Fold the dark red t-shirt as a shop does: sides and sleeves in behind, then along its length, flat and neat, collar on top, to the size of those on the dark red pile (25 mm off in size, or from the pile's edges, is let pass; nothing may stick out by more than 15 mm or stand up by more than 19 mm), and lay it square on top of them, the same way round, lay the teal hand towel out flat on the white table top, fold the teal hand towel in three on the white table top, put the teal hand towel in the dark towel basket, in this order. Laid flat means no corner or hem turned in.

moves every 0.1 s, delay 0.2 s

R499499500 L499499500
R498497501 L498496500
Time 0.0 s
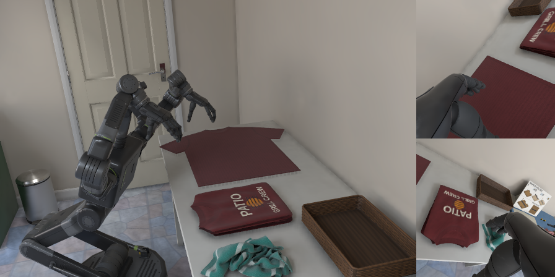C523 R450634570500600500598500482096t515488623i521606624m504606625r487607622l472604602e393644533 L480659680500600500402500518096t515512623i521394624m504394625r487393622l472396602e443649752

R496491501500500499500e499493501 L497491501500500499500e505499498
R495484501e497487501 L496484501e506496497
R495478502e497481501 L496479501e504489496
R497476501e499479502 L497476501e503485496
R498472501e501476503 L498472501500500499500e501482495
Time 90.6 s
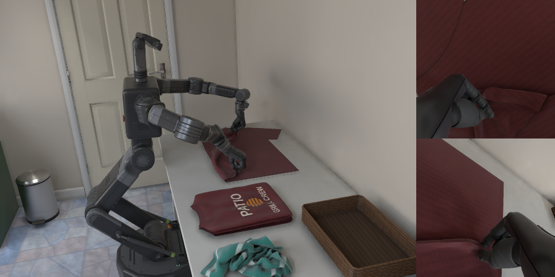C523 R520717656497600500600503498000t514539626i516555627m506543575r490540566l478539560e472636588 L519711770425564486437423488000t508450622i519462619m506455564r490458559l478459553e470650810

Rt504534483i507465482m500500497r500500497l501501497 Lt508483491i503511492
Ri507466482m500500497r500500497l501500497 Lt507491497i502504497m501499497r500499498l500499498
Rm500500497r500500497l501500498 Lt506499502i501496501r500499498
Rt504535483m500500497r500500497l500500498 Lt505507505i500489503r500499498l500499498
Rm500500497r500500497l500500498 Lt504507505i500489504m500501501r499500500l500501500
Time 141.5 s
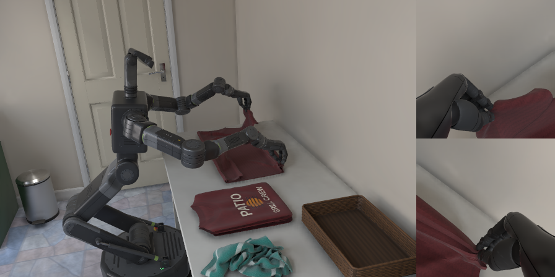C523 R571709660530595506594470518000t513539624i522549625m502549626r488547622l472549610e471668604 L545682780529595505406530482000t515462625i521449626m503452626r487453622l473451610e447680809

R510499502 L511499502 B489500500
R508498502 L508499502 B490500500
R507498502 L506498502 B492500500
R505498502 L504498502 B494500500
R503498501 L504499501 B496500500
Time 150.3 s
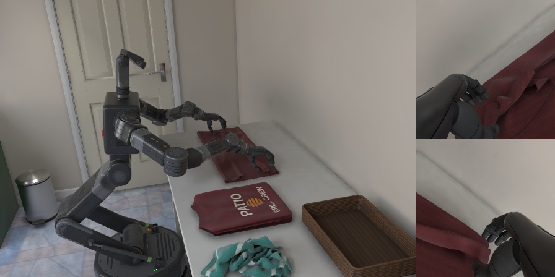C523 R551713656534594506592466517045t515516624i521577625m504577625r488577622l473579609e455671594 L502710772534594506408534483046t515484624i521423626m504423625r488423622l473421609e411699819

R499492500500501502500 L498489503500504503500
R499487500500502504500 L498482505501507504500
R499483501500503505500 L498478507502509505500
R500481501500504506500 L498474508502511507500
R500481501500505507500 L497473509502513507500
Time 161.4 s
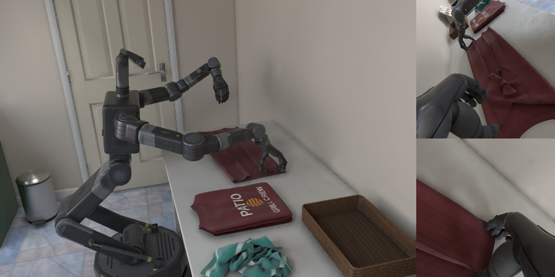C523 R559717656487599497597513518087t515497624i521601624m504597624r487593622l472593608e472667617 L505673802500600499473500596046t515484624i521423626m504423625r488423622l473421609e435659818

R495500498i500491503m500504501
R495500498500500500500i501489503m499501501
R495500499500500499500i500491503m499498502
R494501499i500493502m499495502
R494500498i500495501m499494502
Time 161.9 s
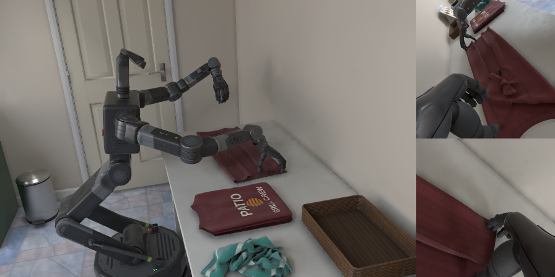C523 R558718656490600498598510518093t515496625i521602624m505606623r487597622l473598606e470668613 L505673802500600500473500596046t515484624i521423626m504423625r488423622l473421609e435659818

R495500498500500500500m499493502
R495501498i501497500m500493501
R495501498500500500500
R495500498500500500500m500495500
R495500499m500496500
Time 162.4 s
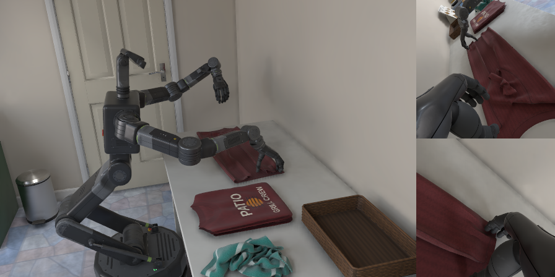C523 R556718656493600499598507519086t515496625i521595626m504600626r487597622l473598606e468668610 L505672802500600499473500596046t515484624i521423626m504423625r488423622l473421609e435659818

R495500499500500500500i500501500
R495500499
R495500499500500499500
R495500499i499501500
R496500499
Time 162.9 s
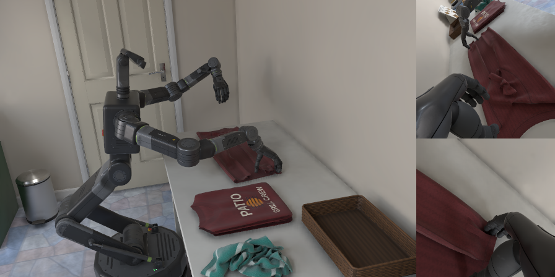C523 R554718655493600499598507519084t515496625i521595626m504596625r487597622l473598606e467668608 L505673802500600500473500596046t515484624i521423626m504423625r488423622l473421609e435659818

R496500499i499501500m500499500
R496500499
R496500499500500500500
R496500499m500499500
Ri501500500
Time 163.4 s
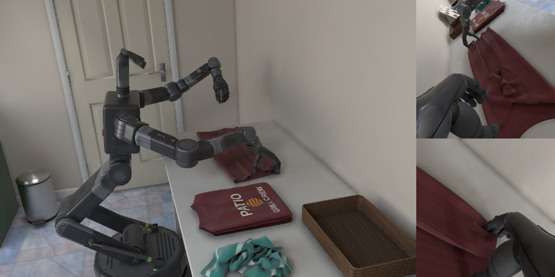C523 R552718655495600499598506519085t515496625i520597625m504596625r487597622l473598606e465669606 L505672802500600500473500596046t515484624i521423626m504423625r488423622l473421609e435659818

Rm500500501
hold
Ri500499500
hold
R499498500500500500500m500500499
R499493500500501499500
R499487500501502499500
R499478500501502498500
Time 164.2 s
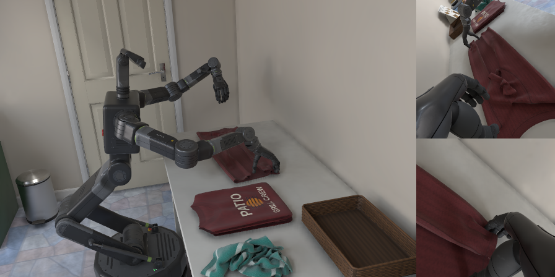C523 R552718655495600499598505519085t515496625i521597625m504596625r487597622l473598606e465668605 L505673802500600500473500596046t515484624i521423626m504423625r488423622l473421609e435659818

R499473500501503497500
R498471501501504497500
R499472502501507498500
R499474503500511499500
R499476505500514499500
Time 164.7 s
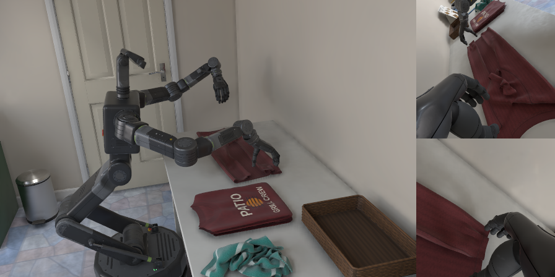C523 R552706655499600501599501513085t515496625i521597625m504596625r487597622l473598606e465664604 L505672802500600500473500596046t515484624i521423626m504423625r488423622l473421609e435659818

R498478506500515500500
R498479508500515500500
R498479509499515500500
R498480511500515500500
R497481512500515500500
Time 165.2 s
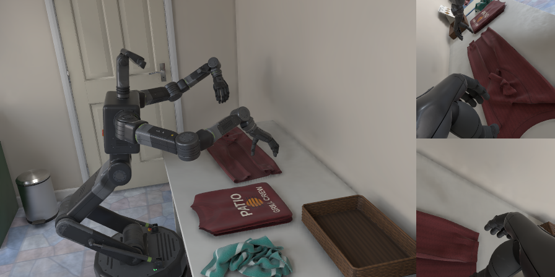C523 R551696657500600501599500490085t515496625i521597625m504596625r487597622l473598606e468660607 L505673802500600500473500596046t515484624i521423626m504423625r488423622l473421609e435659818

R497483514500515500500
R497484516500515501500
R497487517500515501500
R497488518499515500500
R497491518499515500500
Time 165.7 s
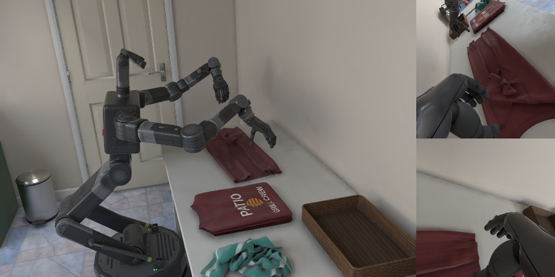C523 R550686665500600501592501460085t515496625i521597625m504596625r487597622l473598606e474655619 L505673802500600500473500596046t515484624i521423626m504423625r488423622l473421609e435659818

R497492517500514500500
R497495515500511500500
R498497512500508500500
R498498508500505500500
R498499503500503500500
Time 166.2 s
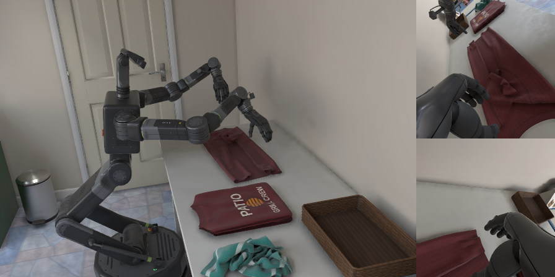C523 R549683673500600500580500440085t515496625i521597625m504596625r487597622l473598606e477652630 L505673802500600499473500596046t515484624i521423626m504423625r488423622l473421609e435659819

R499499500
hold
hold
hold
R500501498501499500500 L499500498500498500500t500501500i500499500m500499500r500499500l500499500
R501504496501497501500 L499501495500496500500t500502500i500497500m500498500r500497500l500497500
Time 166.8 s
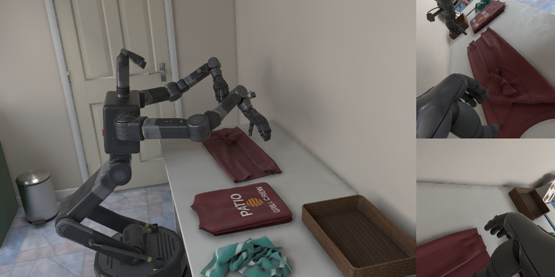C523 R549682676500600500577500436085t515496625i521597625m504596625r487597622l473598606e478652633 L505673802500600499473500596046t515484624i521423626m504423625r488423622l473421609e435659819

R502508494501496502500 L500502493500493500500
R503510492501495502500 L500503491500490500500
R504512490502493502500 L501505490500488500500
R505513490502492503500 L501505489500486500500
R505513490502492503500 L500506488500486500500
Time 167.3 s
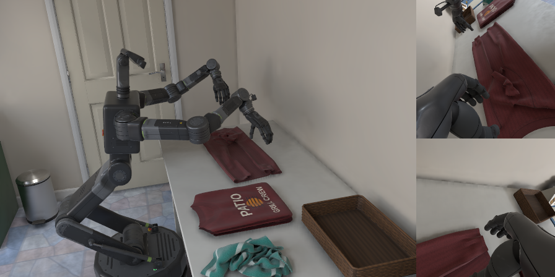C523 R550686673497600502581503442085t515496625i521597625m504596625r487597622l473598606e478653631 L505674799500600499461500592050t515485624i521421626m504421625r488420622l473418609e433662820

R505513491502492503500 L500506489500486499500
R504513491502492503500 L500506490500486499500
R504512491502492503500 L501506490500486500500
R504512492502492503500 L501507490500486500500
R504512492502492503500 L500507490500486500500
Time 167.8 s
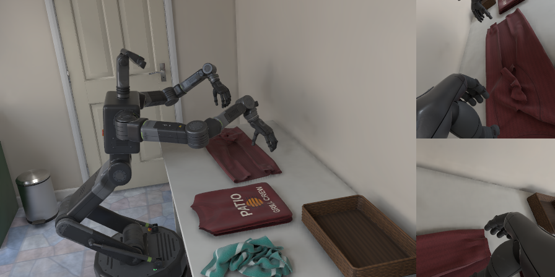C523 R553694669491599504588510455085t515496625i521597625m504596625r487597622l473598606e476656627 L506678794500600500439500580050t515485624i521421626m504421625r488420622l473418609e429668823

R503512493502492503500 L500507491500486500500
R502511494501492503500 L500507491500486500500
R502510494501492503500 L500508492500486500500
R501510495502493502500 L500508493500486500500
R500510496502495502500 L499507494500486500500
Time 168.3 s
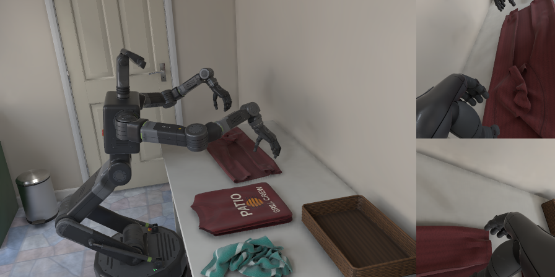C523 R555701665483598505594518470085t515496625i521597625m504596625r487597622l473598606e476659625 L507683789500600500419500559050t515485624i521421626m504421625r488420622l473418609e425673824

R500510496501496502500 L499508493501486500500
R500509497 L499508493501486499500
R500509498 L498509493500486500500
R499509497 L497509494500485500500
R499508497 L497508494500486500500
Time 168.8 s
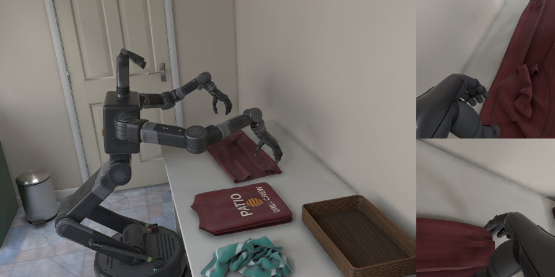C523 R556706664480598505595521476085t515496625i521597625m504596625r487597622l473598606e475661624 L507687786500600500408500539050t515485624i521421626m504421625r488420622l473418609e423675825

R499508497 L496509494500486500500e497503501
R500508498 L495510494500486500500
R499508498 L495509495500486500500
R499507498 L494510495500486500500
R499507498 L494510495500486500500
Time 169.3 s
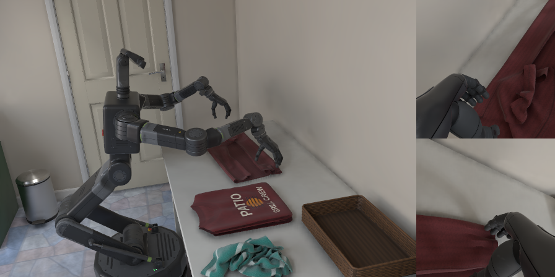C523 R556711663480598505595521476085t515496625i521597625m504596625r487597622l473598606e475664623 L506693783500600500401500514050t515485624i521421626m504421625r488420622l473418609e422677825

R499507499 L494510495500486500500
R499506499 L494509496500487500500
R500504499 L494508496500489500500
R499503499 L495506497500492500500
R499502500 L497503498500494500500
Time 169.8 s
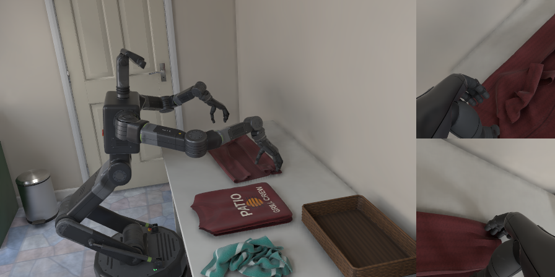C523 R556715662480598505595521476085t515496625i521597625m504596625r487597622l473598606e474665623 L503698781500600500401500489050t515485624i521421626m504421625r488420622l473418609e421680824

L498501500
L499500500
Rm500501501
Ri500501500
hold
hold
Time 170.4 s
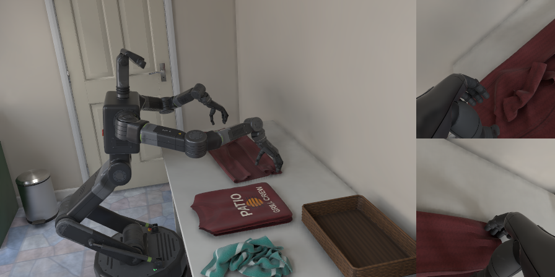C523 R556716662480598505595520476085t515496625i521596625m504596625r487597622l473598606e474666623 L503700780500600500402500482050t515485624i521421626m504421625r488420622l473418609e422682823

L499499500
hold
L499499501
hold
hold
Rm500502500
hold
hold
R499500500
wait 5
R499500500m501502499
hold
hold
hold
R500500500
R501500501m500501501
R503500501
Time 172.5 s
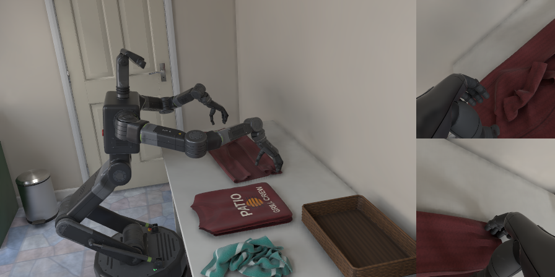C523 R556716662480598505595520476086t515496625i521597625m504597624r487597622l473598606e474666623 L502700781500600500402500482050t515485624i521421626m504421625r488420622l473418609e422682823

R504500501
R505500501
R505501502i500499500
R505501502
R505500502
